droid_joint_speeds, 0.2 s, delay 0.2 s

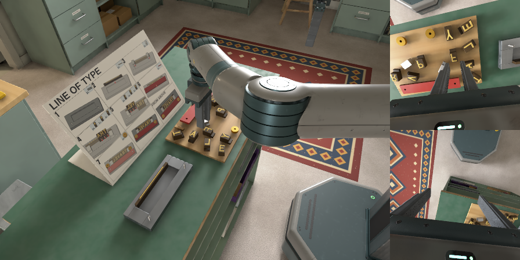R joints 121 42 -104 133 -68 80 -94, 425 -175 1095, 0 0 -100, 0 100 0, 128. L joints 96 28 -108 84 96 -75 45, 684 172 918, 0 0 -100, 16 99 0, 28. Torso joints 716. Camera 450 789 1604, 27 -62 -74, -93 -37 -3

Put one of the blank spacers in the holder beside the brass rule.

[0.03, 0.00, 0.02, -0.02, 0.05, 0.03, -0.02, 0.00, 0.01, -0.35, 0.05, 0.03, -0.01, -0.02, -1.29, 0.78, -0.020]
